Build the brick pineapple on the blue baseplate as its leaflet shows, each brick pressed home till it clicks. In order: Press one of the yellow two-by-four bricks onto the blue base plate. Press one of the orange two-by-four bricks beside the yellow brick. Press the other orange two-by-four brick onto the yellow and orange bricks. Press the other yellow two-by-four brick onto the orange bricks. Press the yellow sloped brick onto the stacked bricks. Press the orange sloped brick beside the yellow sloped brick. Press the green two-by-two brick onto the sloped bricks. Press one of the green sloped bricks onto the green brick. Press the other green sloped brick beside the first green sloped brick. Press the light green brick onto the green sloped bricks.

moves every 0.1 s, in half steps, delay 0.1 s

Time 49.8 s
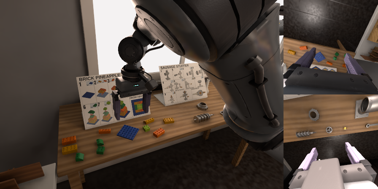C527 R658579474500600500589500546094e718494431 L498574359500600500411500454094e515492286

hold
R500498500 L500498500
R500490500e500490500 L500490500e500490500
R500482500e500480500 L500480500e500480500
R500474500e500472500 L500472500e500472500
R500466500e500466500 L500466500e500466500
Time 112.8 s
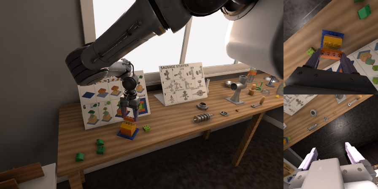C527 R668514449500600500600500509094e708429387 L492625422500600500406500535062e465533358

L500518500
L500524500
L499522498
L499518498
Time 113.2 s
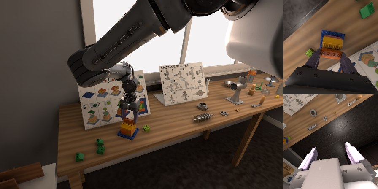C527 R668514449500600500600500509094e708429387 L492629422500600500406500535062e466535358

L499514498
L500510497
L500510497
L500512500
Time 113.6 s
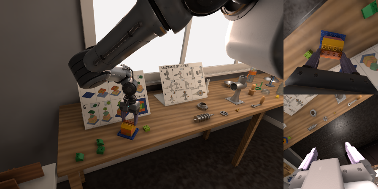C527 R668514449500600500600500509094e708429387 L492632422500600500406500535062e467536358

L500516500
L503518495
L504526492
L505524491
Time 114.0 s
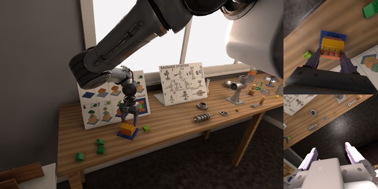C527 R668514449500600500600500509094e708429387 L492634422500600500406500535062e468536358

L504520492
L502512496
L500502500
L500500500
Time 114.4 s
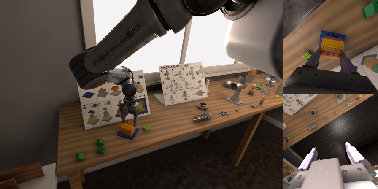C527 R668514449500600500600500509094e708429388 L492634422500600500406500535062e468536357

hold
hold
hold
L501500502500500500513
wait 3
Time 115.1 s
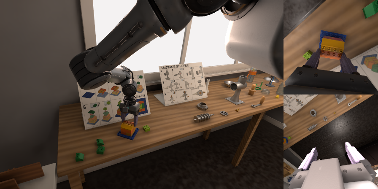C527 R668514449500600500600500509094e708429387 L492634422500600500406500535062e468536358

hold
hold
L499490498
L499472498
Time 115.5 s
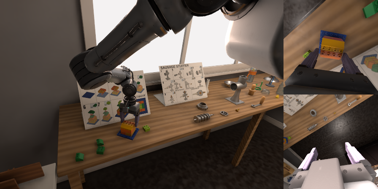C527 R668514449500600500600500509094e708429387 L492633422500600500406500535075e468536358

L486464483500496500500
L465470456500490500500
L448486434500486500500
L441500427500484500500
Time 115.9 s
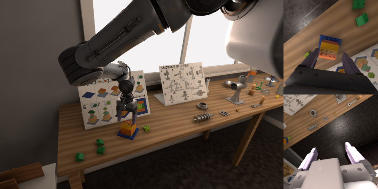C527 R668514449500600500600500509094e708429387 L487627415500600500405500530075e463532353

L443512425500484500500
L444520427500484500500
L444528427500484500500
L444532430500484500500
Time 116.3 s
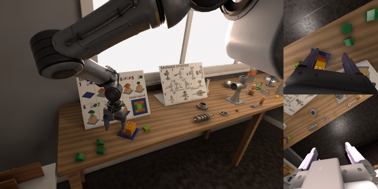C527 R668514449500600500600500509094e708429387 L474630399500600500402500518075e455522340

L449530436500486500500
L459524448500488500500
L470518463500492500500
L480512475500494500500
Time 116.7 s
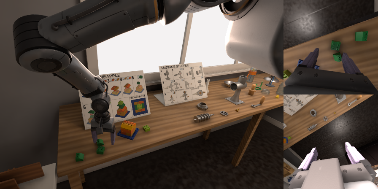C527 R668514449500600500600500509094e708429387 L464636386500600500400500508075e452515333

L489508486
L495504494
hold
hold
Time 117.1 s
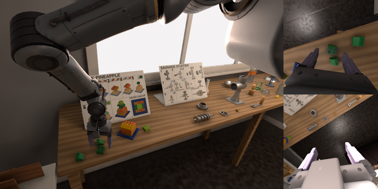C527 R668514449500600500600500509094e708429387 L461638383500600500400500506075e452514332

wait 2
L496504495500500500472
L494512492
L497528493
L500538497
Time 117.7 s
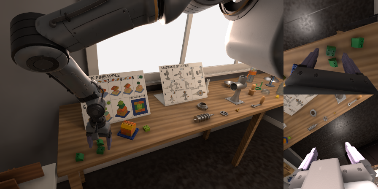C527 R668514449500600500600500509094e708429387 L460640382500600500400500506075e452514332

L503528500
L500512500
hold
hold
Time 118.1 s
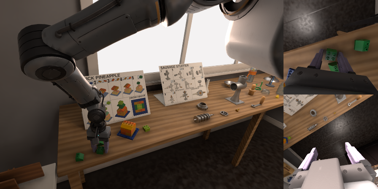C527 R668514449500600500600500509094e708429387 L461645382500600500400500506047e454519332

hold
L500500500500500500460
L500500500500500500460
L500500500500500500460
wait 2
L500500500500500500462
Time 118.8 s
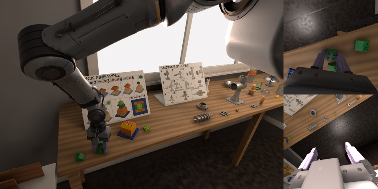C527 R668514449500600500600500509094e708429387 L461645382500600500400500506031e454519332

hold
hold
L500490500
L500474500
L508458514500504500500
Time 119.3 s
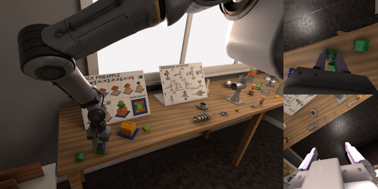C527 R668514449500600500600500509094e708429387 L461644382500600500400500506030e454519332

L529452536500508500500
L545454556500512500500
L554460564500514500500
L557464567499516498500
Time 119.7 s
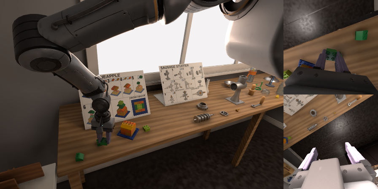C527 R668514449500600500600500509094e708429387 L466634389499600500401499511030e452516334

L555466569499516498500
L556470570500516500500
L558480569500516500500
L554490564500516500500
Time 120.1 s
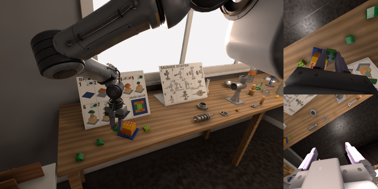C527 R668514449500600500600500509094e708429387 L479626404500600500403500524030e456523342

L544496555500514500500
L531500539500510500500
L520500525
L511500514500502500500
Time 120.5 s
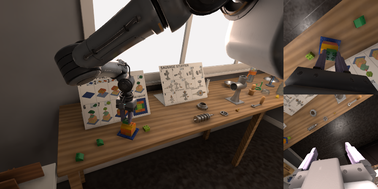C527 R668514449500600500600500509094e708429387 L489625416500600500406500534030e462531352

L505502506
hold
hold
hold
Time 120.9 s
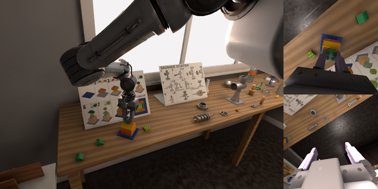C527 R668514449500600500600500509094e708429387 L490625418500600500406500534030e464532354

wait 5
L502506499
L503512500
L503512500
L500510500
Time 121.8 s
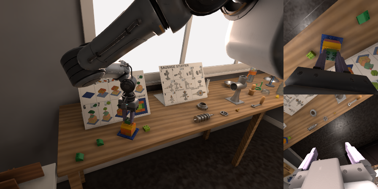C527 R668514449500600500600500509094e708429387 L491627418500600500406500534030e464533354

L500512500
L502514499
L503514498
L503516495
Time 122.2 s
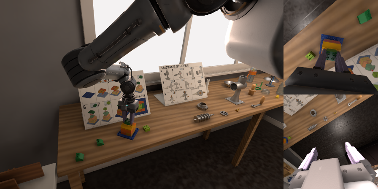C527 R668514449500600500600500509094e708429387 L490629418500600500406500534030e465534354

hold
L503512495500502500500
L502508499
L500502500
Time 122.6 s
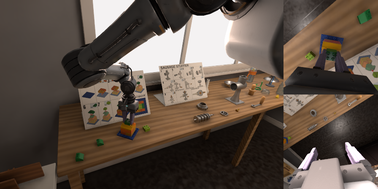C527 R668514449500600500600500509094e708429388 L490629418500600500406500535030e465534354

hold
L500500500
hold
hold
L500500500500500500517
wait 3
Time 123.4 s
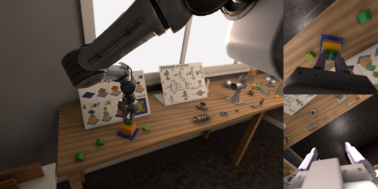C527 R668514449500600500600500509094e708429387 L490629418500600500406500535030e465534354

hold
hold
L500490500
L500470500
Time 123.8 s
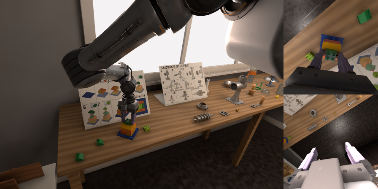C527 R668514449500600500600500509094e708429387 L490629418500600500406500535047e465534354

L479464483500510500500
L448478454500528500500
L428500432500540500500
L421516430500542500500
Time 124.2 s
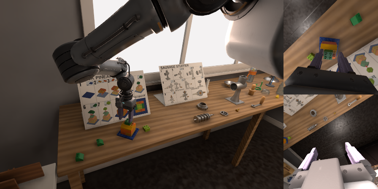C527 R668514449500600500600500509094e708429387 L485623413500600500410500544047e459528350

L422524432499542498500
L422526432500544500500
L423528429500544500500
L423528429500544500500
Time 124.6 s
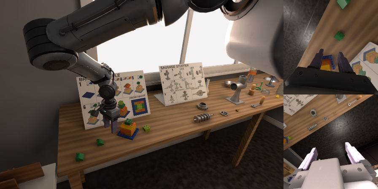C527 R668514449500600500600500509094e708429387 L468627398500600500430500571047e452515339

L422526432502542499500
L421526430500542500500
L429524437500540500500
L443522448500532500500
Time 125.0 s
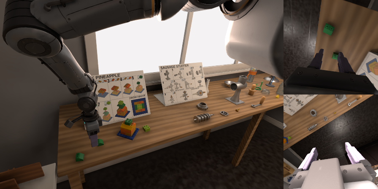C527 R668514449500600500600500509094e708429387 L450634382500600500457500590047e449506335

L459516461500524500500
L473510476500516500500
L483504485501508502500
L495502494501504502500
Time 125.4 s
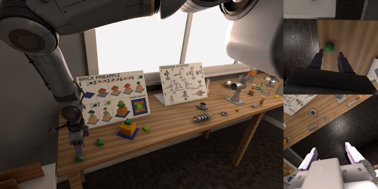C527 R668514449500600500600500509094e708429387 L440637373500600500475500597047e449505333

L498502497
hold
hold
hold
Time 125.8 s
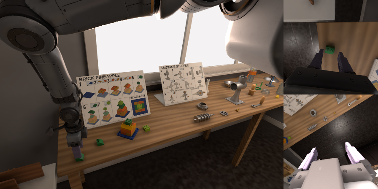C527 R668514449500600500600500509094e708429387 L439638372500600500477500597047e448505333

L498504497
L494512492500502500500
L497528493
L499536498
L501528502
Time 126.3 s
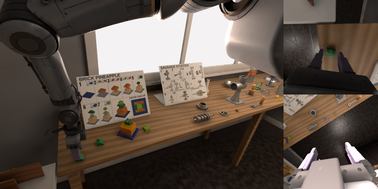C527 R668514449500600500600500509094e708429387 L438641371500600500478500598047e449507333

L500512500
hold
L500502500
hold
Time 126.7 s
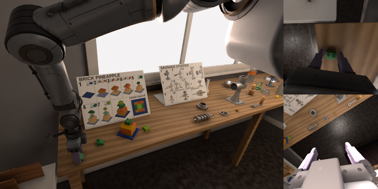C527 R668514449500600500600500509094e708429387 L438645371500600500478500598047e451511333

hold
L500500500500500500460
L500500500500500500460
L500500500500500500460
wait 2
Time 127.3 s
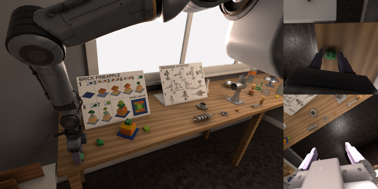C527 R668514449500600500600500509094e708429387 L438645371500600500478500598043e451512333

L500500500500500500464
hold
hold
L500496500
L503480500
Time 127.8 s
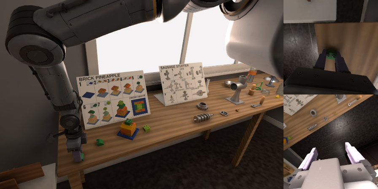C527 R668514449500600500600500509094e708429387 L438645371500600500478500598030e451512333

L507462505500506500500
L523456523500532500500
L545460541499556498500
L557468549499568498500
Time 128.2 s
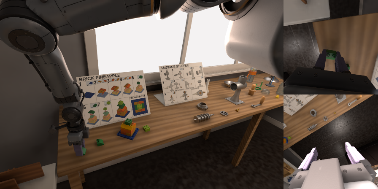C527 R668514449500600500600500509094e708429387 L442637375500600500495500600030e449505333

L558474551500570500500
L560478549500570500500
L558478551500570500500
L557476552500570500500
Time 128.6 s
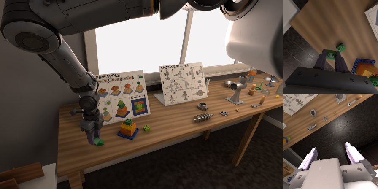C527 R668514449500600500600500509094e708429387 L455631386500600500547500588030e448505336

L558476551499570498500
L558478551499570498500
L558478551500570500500
L558476551500570500500
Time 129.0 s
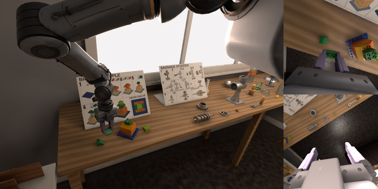C527 R668514449500600500600500509094e708429387 L468626397500600500586500551030e450510341

L557478549500572500500
L557482549500572500500
L557484549499568498500
L549490543499556498500
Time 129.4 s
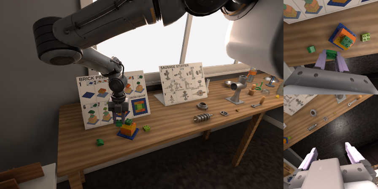C527 R668514449500600500600500509094e708429387 L481621408500600500600500498030e453516348

L536498533500544500500
L525500521500532500500
L516500513500520500500
L508500507
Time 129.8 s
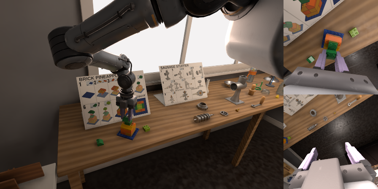C527 R668514449500600500600500509094e708429387 L489620415500600500595500468030e457521355

L504502502502504499500
hold
L500500500500500500500
hold
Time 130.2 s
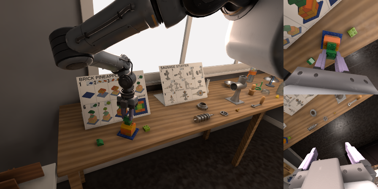C527 R668514449500600500600500509094e708429387 L489620415500600500594500465030e457521356

hold
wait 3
L500506500
L498512501500498500500
L500514500
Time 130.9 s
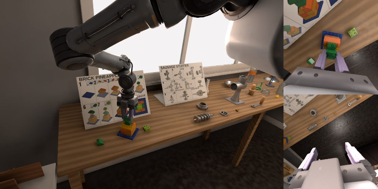C527 R668514449500600500600500509094e708429387 L489621415500600500594500465030e457522356

L500512500
L500512500
L502512499
L502512496
